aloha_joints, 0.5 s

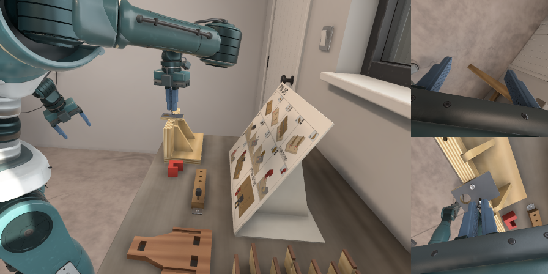R joints 81 23 -88 93 81 -89 -132, 464 -55 1000, 1 0 -100, 37 -93 1, 8. L joints -8 76 -45 135 7 -61 145, 299 316 861, 49 9 -87, 83 -36 43, 88. Torso joints 486. Base. Camera -146 -682 1240, 73 57 -37, 63 -78 5
[-0.137, 1.325, -0.783, 2.350, 0.118, -1.070, 2.535, 0.80, 1.416, 0.395, -1.535, 1.621, 1.414, -1.552, -2.301, 0.07, 0.486, 0.000, 0.000, 0.000]

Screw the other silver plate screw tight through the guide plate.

[-0.137, 1.325, -0.783, 2.350, 0.118, -1.070, 2.535, 0.80, 1.390, 0.378, -1.536, 1.552, 1.448, -1.559, -2.346, 0.00, 0.486, 0.000, 0.000, 0.000]
